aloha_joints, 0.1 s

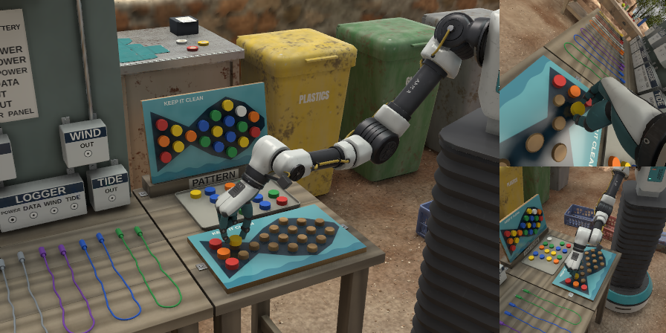R joints 29 18 69 7 -63 14, 588 -411 46, 0 0 -100, 94 -33 0, 13, tips 15 26 124, 15 65 125, 7 44 63, -10 42 56, -22 42 51. Torso joints 405. Base. Camera 1484 490 850, -65 -62 -44, -69 72 1
[0.511, 0.317, 1.206, 0.126, -1.092, 0.248, 0.14, 0.015, 0.026, 0.124, 0.015, 0.065, 0.125, 0.007, 0.044, 0.063, -0.010, 0.042, 0.056, -0.022, 0.042, 0.051, 0.405, 0.000, 0.000, 0.000]

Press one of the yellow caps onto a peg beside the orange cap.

[0.514, 0.318, 1.174, 0.129, -1.063, 0.242, 0.00, 0.017, 0.047, 0.119, 0.018, 0.045, 0.118, 0.007, 0.044, 0.063, -0.010, 0.042, 0.056, -0.022, 0.042, 0.051, 0.405, 0.000, 0.000, 0.000]
